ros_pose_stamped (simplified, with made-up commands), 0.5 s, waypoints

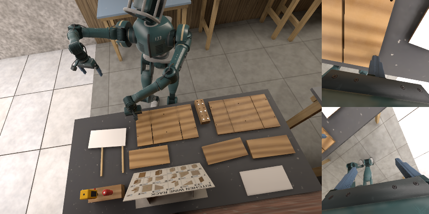R 398 -332 288, 1 1 -100, -1 -100 -1, 110. L 555 -36 47, 0 -1 -100, 35 -94 1, 0. Base. Camera 997 332 1105, -45 -17 -87, -21 97 -8
right_pose: {position: {x: 0.3978, y: -0.3324, z: 0.2880}, orientation: {x: -1.000, y: 0.005, z: -0.004, w: 0.003}}
right_gripper: {position: 0.1100}
left_pose: {position: {x: 0.5548, y: -0.0358, z: 0.0468}, orientation: {x: 0.984, y: 0.180, z: 0.000, w: 0.004}}
left_gripper: {position: 0.0000}
base: {forward: 0.0000, left: 0.0000, turn_left: 0.000}

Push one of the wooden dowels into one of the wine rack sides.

right_pose: {position: {x: 0.4002, y: -0.3329, z: 0.2865}, orientation: {x: -1.000, y: 0.005, z: -0.002, w: 0.003}}
left_pose: {position: {x: 0.5549, y: -0.0358, z: 0.0257}, orientation: {x: 0.984, y: 0.180, z: -0.003, w: 0.003}}
left_gripper: {position: 0.0001}
base: {forward: 0.0001, left: 0.0000, turn_left: 0.000}
